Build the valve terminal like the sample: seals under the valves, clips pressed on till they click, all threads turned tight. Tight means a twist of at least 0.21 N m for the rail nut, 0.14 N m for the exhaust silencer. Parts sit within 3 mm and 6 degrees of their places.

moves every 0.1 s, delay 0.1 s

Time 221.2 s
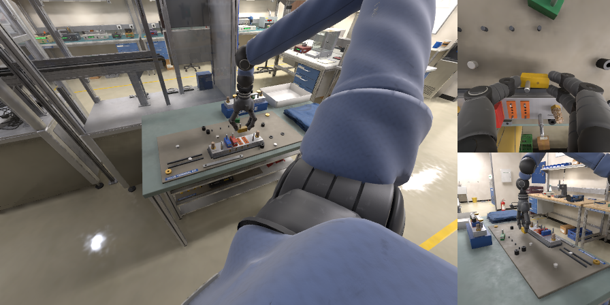C545 R517628431500600500597500525049t500465676i515537678m485537678e594484376 E452544

R494487473500545500500
R494487474500545500500e511506497
R495487473499544500500
R495487473499543500500
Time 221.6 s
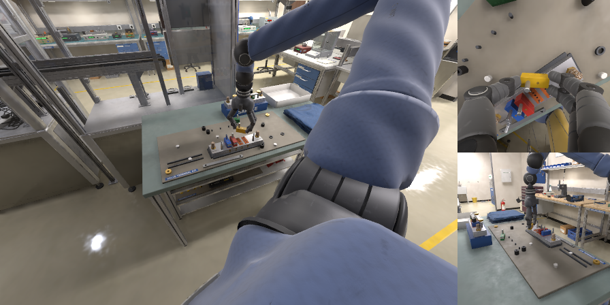C545 R515622420500600501593501462049t500465676i515537678m485537678e601486373 E452544

R495491474499542500500
R495499476499540499500
R496507480499534499500
R497511488500520500500
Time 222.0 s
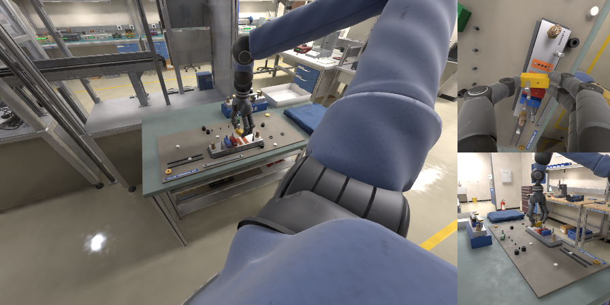C545 R513619410500600500553500415049t500465676i515537678m485537678e605489373 E452544

R499510494500507500500
hold
hold
hold
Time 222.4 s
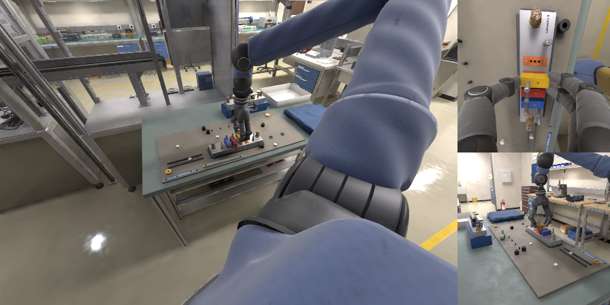C545 R512624407500600500537500407049t500465676i515537678m485537678e605492374 E452544

hold
hold
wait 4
R500501500500501500500
R500504500500502500500
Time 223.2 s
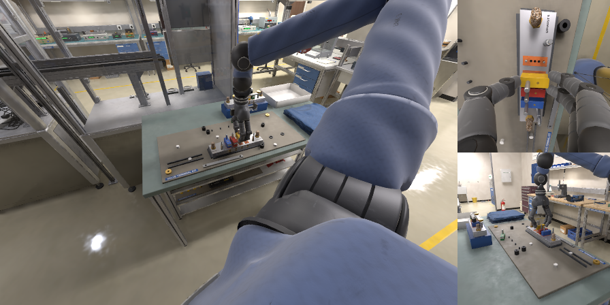C545 R512624407500600500538500407049t500465676i515537678m485537678e606492374 E452544

R500505500
R500505499
hold
hold
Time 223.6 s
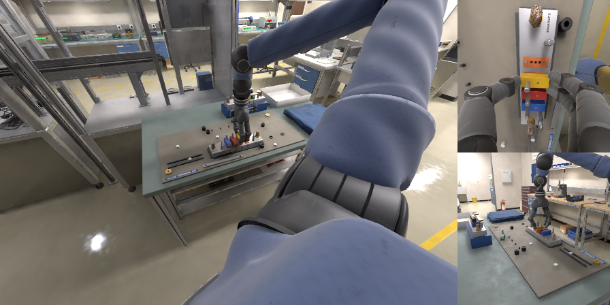C545 R512626407500600500536500407049t500465676i515537678m485537678e605494376 E452544

hold
R500500499
R500501499
R500502499
